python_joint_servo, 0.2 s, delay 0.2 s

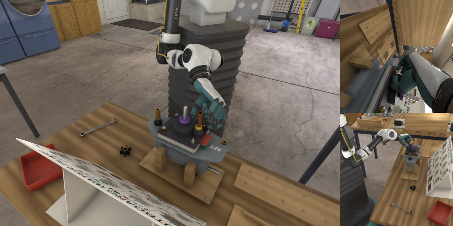R joints -2 10 112 -8 -56 -40, 473 -344 199, 36 -62 -70, 87 50 0, 8, tips 18 31 106, 18 64 108, 6 44 74, -10 40 66, -22 39 59. Torso joints 450. Base. Camera 797 -609 562, -71 35 -61, 44 90 1
arm.servo_j([-0.043, 0.168, 1.962, -0.132, -0.977, -0.697])
arm.gripper.move(0.008)
arm.move_thumb(0.018, 0.031, 0.106)
arm.move_index(0.018, 0.064, 0.108)
arm.move_middle(0.006, 0.044, 0.074)
arm.move_ring(-0.010, 0.040, 0.066)
arm.move_little(-0.022, 0.039, 0.059)
torso.move(0.450)
base.move(0.000, 0.000, 0.000)

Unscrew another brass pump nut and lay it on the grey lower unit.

arm.servo_j([0.180, -0.081, 1.626, -0.873, -1.217, -0.065])
arm.move_index(0.018, 0.063, 0.108)
arm.move_ring(-0.010, 0.040, 0.065)
arm.move_little(-0.022, 0.040, 0.059)
